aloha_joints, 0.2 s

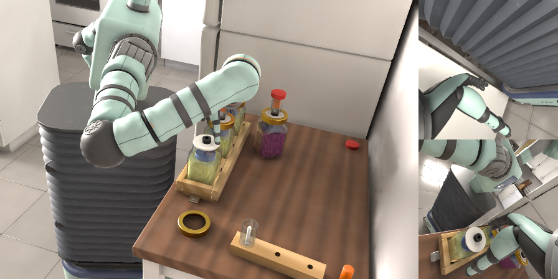R joints -13 80 50 117 -98 137 58, 269 -395 1013, 0 2 -100, -24 97 2, 81, tips 13 -11 103, 18 89 104, 3 90 105. L joints -44 24 -6 97 96 -40 -96, 53 285 513, 0 0 -100, -65 76 0, 81, tips 13 10 103, 18 -89 104, 3 -89 105. Torso joints 181. Base. Camera 183 -1212 1521, 9 83 -55, 100 -5 8
[-0.760, 0.416, -0.102, 1.699, 1.675, -0.698, -1.672, 1.00, 0.013, 0.010, 0.103, 0.018, -0.089, 0.104, 0.003, -0.089, 0.105, -0.227, 1.397, 0.868, 2.037, -1.705, 2.399, 1.005, 1.00, 0.013, -0.011, 0.103, 0.018, 0.089, 0.104, 0.003, 0.090, 0.105, 0.181, 0.000, 0.000, 0.000]

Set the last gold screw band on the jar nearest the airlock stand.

[-0.759, 0.416, -0.103, 1.699, 1.673, -0.697, -1.671, 1.00, 0.013, 0.010, 0.103, 0.018, -0.089, 0.104, 0.003, -0.089, 0.105, -0.448, 1.375, 0.941, 1.935, -1.827, 2.462, 0.715, 1.00, 0.013, -0.011, 0.103, 0.018, 0.089, 0.104, 0.003, 0.090, 0.105, 0.181, 0.000, 0.000, 0.000]
